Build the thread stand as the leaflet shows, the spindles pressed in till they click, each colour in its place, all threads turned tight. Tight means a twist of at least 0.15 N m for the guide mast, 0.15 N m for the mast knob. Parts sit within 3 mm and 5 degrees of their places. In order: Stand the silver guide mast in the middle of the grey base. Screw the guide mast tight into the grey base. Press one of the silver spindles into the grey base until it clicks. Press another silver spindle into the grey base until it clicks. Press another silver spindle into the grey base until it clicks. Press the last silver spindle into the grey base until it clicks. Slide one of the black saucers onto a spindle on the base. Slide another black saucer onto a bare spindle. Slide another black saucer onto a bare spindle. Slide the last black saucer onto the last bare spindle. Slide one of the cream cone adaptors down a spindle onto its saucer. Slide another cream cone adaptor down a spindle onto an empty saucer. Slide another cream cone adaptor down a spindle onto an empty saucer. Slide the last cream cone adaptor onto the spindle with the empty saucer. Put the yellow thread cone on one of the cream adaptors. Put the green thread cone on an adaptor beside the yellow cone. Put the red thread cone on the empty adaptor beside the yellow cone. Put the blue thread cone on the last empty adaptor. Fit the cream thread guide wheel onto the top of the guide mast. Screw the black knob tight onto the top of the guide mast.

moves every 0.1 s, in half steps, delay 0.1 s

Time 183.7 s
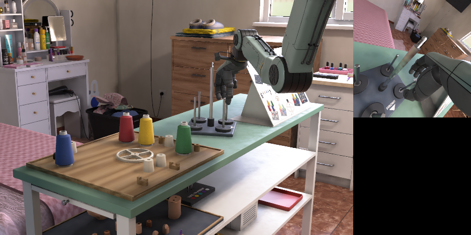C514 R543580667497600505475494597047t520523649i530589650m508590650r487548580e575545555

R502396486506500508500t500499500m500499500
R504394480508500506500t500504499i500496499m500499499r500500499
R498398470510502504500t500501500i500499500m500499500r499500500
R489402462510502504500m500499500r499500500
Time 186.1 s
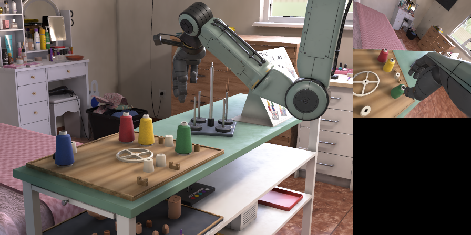C514 R499567573497600504494495600040t520526649i530586650m508586650r486548580e579554516

R471552432494502498500
R475550442496502498500
R479548454496502498500
R482546464
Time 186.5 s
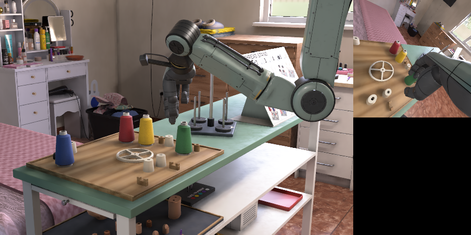C514 R494579558499600503496497600040t520526649i530586650m508586650r486548580e579554515

R486540478496498500500
R492534490
R496518496498500500500
hold
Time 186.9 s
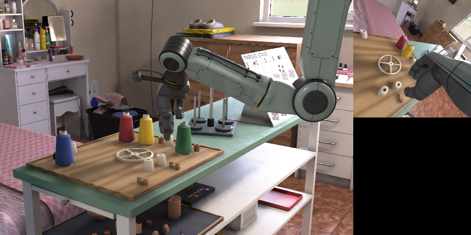C514 R491587554500600501496499600040t520526649i530586650m508586650r486548580e579554515

hold
R500500502
R498504502
R490518500
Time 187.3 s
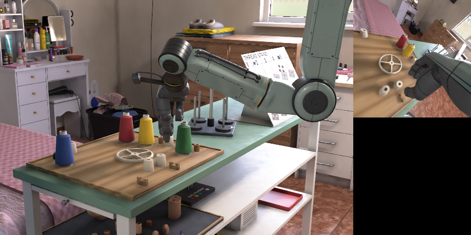C514 R491587554500600501496499600040t520526649i530586650m508586650r486548580e579554515

R482534502
R482544502
R486546500
R492542498
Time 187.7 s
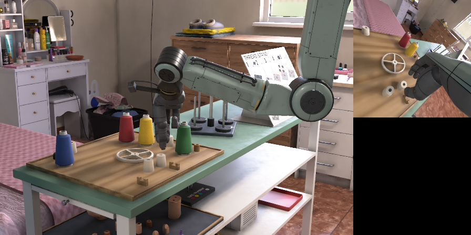C514 R487595555500600500496500600040t520526649i530586650m508586650r486548580e577554515

R498536500
R502530500
R502522500
R500512500
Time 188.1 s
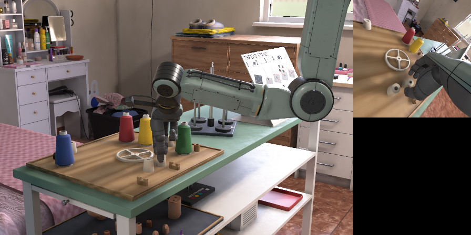C514 R487603554500600500496500600040t520526649i530586650m508586650r486548580e578554515

hold
hold
hold
R500500500t500504500i500496500m500497500
R500502498t500505500i500495500m500495500
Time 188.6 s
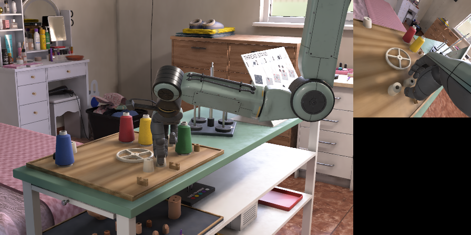C514 R487604554500600501496499600039t520527649i530585650m508585650r486548580e578554515

Rt500505500i500495500
Rt500504500i500495500m501495500
Rt500504500i500495500m501495500
Rt500504500i500495500m500495500
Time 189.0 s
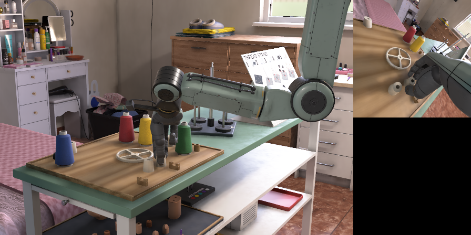C514 R487604554500600501496499600027t520533649i530578650m508579650r486548580e578554515

Rt500504500i500494500m500495500
Rt500504500i500494500m500495500
Rt500499500i500494500m500498500
Rt500503499i500499499
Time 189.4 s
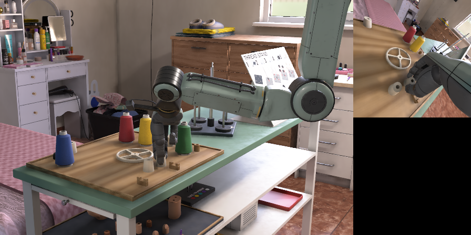C514 R487604554500600501496499600020t520534649i531573651m508574650r486548580e578554515

Rt500508498i500498499m500498499r500500497
Rt501511497m500497498r500500496
Rt501508498m500497498
Rt501508498i499496498m499496498r500500496
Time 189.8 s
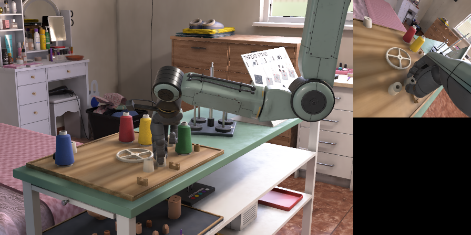C514 R487604554500600501496499600019t520537648i531574650m509575650r486548576e578554515

hold
Rr500500497
R500496500r500501497
R500478500r500501497
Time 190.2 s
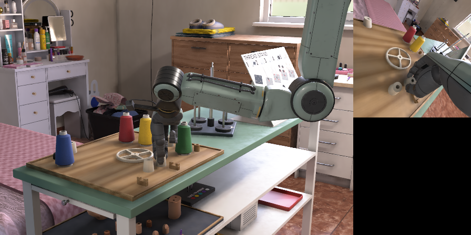C514 R487604554500600501496499600018t520537648i531573650m508575650r486549572e578554515

R500460504r500501497
R498448518500498500500r500501497
R497442538500496502500
R497440560500492502500
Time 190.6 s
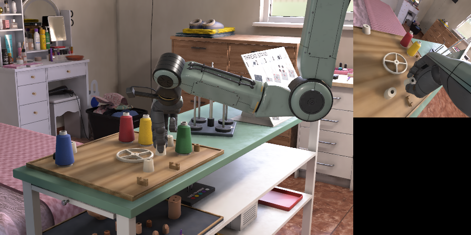C514 R486593558499600500494499600018t520537648i531573649m508575650r486550569e576553516

R497442578500490502500t501508498i499495499r500502499
R501446590500488502500t501509498m500495498
R509452596502488502500t501510498i499494499m500494498
R517456598502490502500
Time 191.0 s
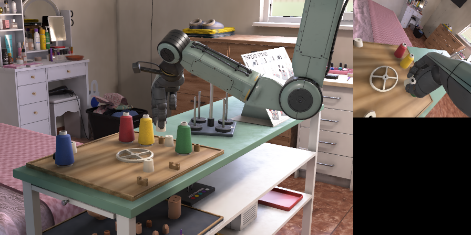C514 R487580581497600500484500599018t520536649i531573650m508574649r486552568e573553519

R525460598502490500500
R529462596502488498500
R533464596502488498500
R535466596502490500500
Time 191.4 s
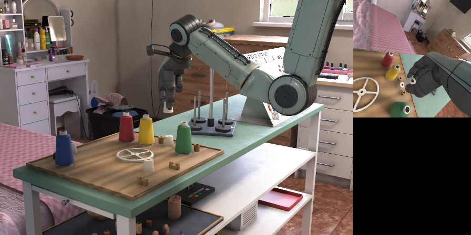C514 R494571602498600499475500597018t520536649i531573650m508574649r486552568e569552526

R537468596502490500500
R539470595504490500500
R541474595504490498500
R543476593502488498500
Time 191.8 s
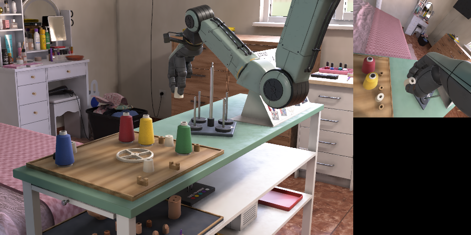C514 R503565624499600500467499594018t520536649i531573650m508574649r486552568e566550536

R543480589502488500500
R541488581502490500500
R537496574502490498500
R531510560502492498500
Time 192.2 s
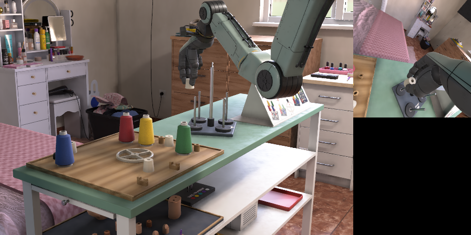C514 R511563640499600500460499592018t520536649i531573650m508574649r486552568e565546548

R523522544500494500500
R512530524
R504534506
R500522498
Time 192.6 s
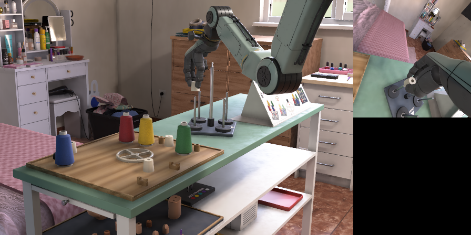C514 R515569646500600500457500590018t520536649i531573650m508574649r486552568e567546550

R500506498
R500500498
hold
hold
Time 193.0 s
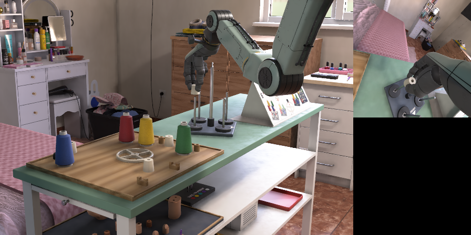C514 R515570646499600500457499590018t520536649i531573650m508574649r486552568e567546550

R498502500
R498504500
R500504498
R500506498498500498500
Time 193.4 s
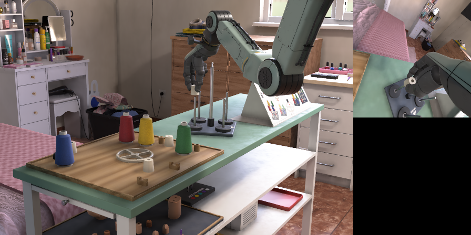C514 R514571646500600500457500590018t520536649i531573650m508574649r486552568e567546549

R500506500
R500506500500500500500
R500508500
R500508500
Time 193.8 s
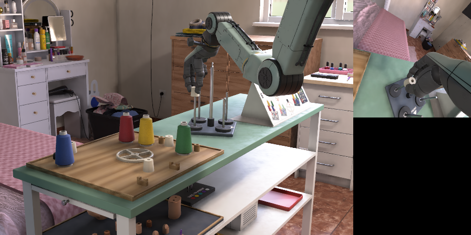C514 R514572646500600500457500590018t520536649i531573650m508574649r486552568e567546549

R500506500
R500506500
hold
hold
